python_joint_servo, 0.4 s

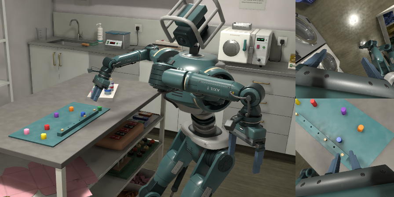R joints 88 104 -94 125 -100 59 15, 371 -436 95, 44 6 -90, 14 -99 0, 28. L joints 109 13 79 112 70 89 53, 164 571 203, 0 0 -100, 0 -100 0, 110. Torso joints 384. Base. Camera 817 1320 706, -38 -87 -32, -92 39 4
right.servo_j([1.537, 1.819, -1.641, 2.176, -1.741, 1.037, 0.259])
right.gripper.move(0.028)
left.servo_j([1.910, 0.233, 1.379, 1.954, 1.224, 1.546, 0.927])
left.gripper.move(0.110)
torso.move(0.384)
base.move(0.000, 0.000, 0.000)

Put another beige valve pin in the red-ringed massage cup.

right.servo_j([1.480, 1.769, -1.703, 2.171, -1.805, 0.935, 0.273])
